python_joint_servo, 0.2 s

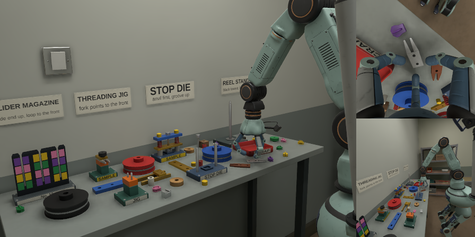R joints 10 11 127 3 33 -97, 350 -65 26, 0 0 -100, 10 100 0, 45, tips 0 -31 133, 26 15 132, -27 15 133. Torso joints 259. Base. Camera -243 922 414, 70 -69 -20, -71 -70 -4
arm.servo_j([0.176, 0.200, 2.211, 0.049, 0.583, -1.687])
arm.gripper.move(0.045)
arm.move_thumb(0.000, -0.031, 0.133)
arm.move_index(0.026, 0.015, 0.132)
arm.move_middle(-0.027, 0.015, 0.133)
torso.move(0.259)
base.move(0.000, 0.000, 0.000)

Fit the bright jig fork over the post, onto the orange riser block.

arm.servo_j([0.173, 0.191, 2.210, 0.047, 0.594, -1.843])
arm.move_index(0.026, 0.015, 0.133)
arm.move_middle(-0.027, 0.016, 0.133)
